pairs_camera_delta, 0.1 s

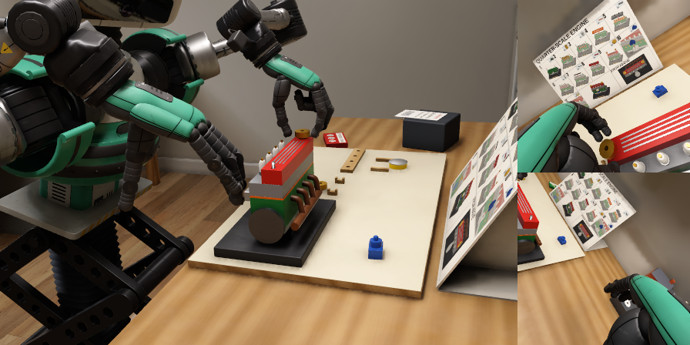R -86 25 627, 6 94 34, 99 -11 13, 96, tips 15 -12 123, 21 106 124, 4 106 125, -13 107 122, -28 104 102. L 78 -77 1027, 6 95 32, -98 0 21, 35, tips 15 -22 124, 24 -72 125, 6 -72 125, -10 -40 66, -21 -40 59. Base. Camera 1256, -6 -94 -34

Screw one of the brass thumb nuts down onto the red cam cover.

R: position x=+0 y=-1 z=+0 thumb thumb_x=+0 thumb_y=+0 thumb_z=+0 | L: position x=+0 y=+0 z=+0 rotation rx=+0.1 ry=+0.0 rz=+0.1 grip=-5 thumb thumb_x=+0 thumb_y=-4 thumb_z=+0 index index_x=+0 index_y=+4 index_z=+0 middle middle_x=+0 middle_y=+3 middle_z=+1 ring ring_x=+0 ring_y=+0 ring_z=+0 little little_x=+0 little_y=+0 little_z=+0 | base forward=+0 left=+0 turn_left=+0.0
